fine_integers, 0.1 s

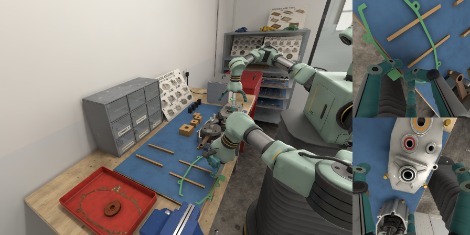R 446 -264 115, 0 0 -100, -89 46 0, 142, tips 0 -94 140, 81 47 139, -82 47 140. L 505 270 58, 35 -9 -93, 91 -22 36, 29, tips 0 -8 128, 26 -15 146, -26 -15 146. Base. Camera 461 789 567, 30 -83 -47, -95 -31 -6
44557,-26415,11491,-16345,26806,-35,14210,0,-9396,13961,8103,4679,13929,-8158,4705,13958,50521,26991,5824,22243,17510,3277,2931,0,-798,12847,2634,-1483,14632,-2578,-1485,14634,0,0,0

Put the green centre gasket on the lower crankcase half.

44576,-26446,11465,-16345,26805,-23,14205,0,-9396,13978,8096,4674,13939,-8156,4693,13967,46839,27625,5558,21947,17760,3364,2946,0,-788,12852,2629,-1491,14638,-2566,-1489,14639,4,12,3
